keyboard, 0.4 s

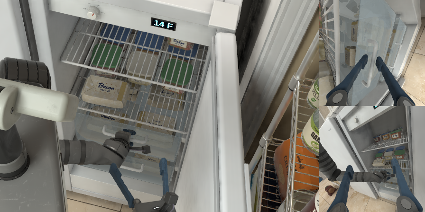R 40 1074 577, -29 9 95, 94 19 27, 124. L 18 1450 896, 21 70 68, -15 71 -69, 27. Camera 1596, 7 81 59, 100 -9 0

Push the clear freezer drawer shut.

L> a10 r40 s46 z40
